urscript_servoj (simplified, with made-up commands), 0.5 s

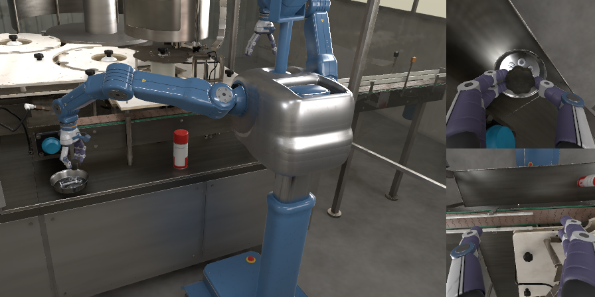R joints 161 0 80 0 -81 -90, 547 -225 493, 0 0 -100, 0 100 0, 126, tips 0 -75 146, 12 74 147, -12 74 147. L joints 137 70 66 -53 -58 -71, 428 673 126, 0 -1 -100, -73 69 0, 38, tips 0 28 145, 12 -27 146, -12 -27 146. Torso joints 745. Camera -998 793 905, 78 -43 -46, -45 -89 7
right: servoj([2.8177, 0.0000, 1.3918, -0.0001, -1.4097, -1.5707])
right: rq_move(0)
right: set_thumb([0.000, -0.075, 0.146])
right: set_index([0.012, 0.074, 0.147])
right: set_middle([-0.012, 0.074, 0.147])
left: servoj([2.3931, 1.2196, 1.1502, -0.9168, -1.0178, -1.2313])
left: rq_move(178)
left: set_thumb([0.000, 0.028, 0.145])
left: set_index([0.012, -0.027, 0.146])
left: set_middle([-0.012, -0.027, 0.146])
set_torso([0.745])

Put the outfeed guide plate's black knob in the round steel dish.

right: servoj([2.8191, 0.0013, 1.3935, -0.0009, -1.4091, -1.5711])
left: servoj([2.1235, 1.1394, 1.1011, -0.6704, -0.8299, -1.3509])
left: rq_move(207)
left: set_thumb([0.000, -0.015, 0.121])
left: set_index([0.012, 0.007, 0.132])
left: set_middle([-0.012, 0.009, 0.131])
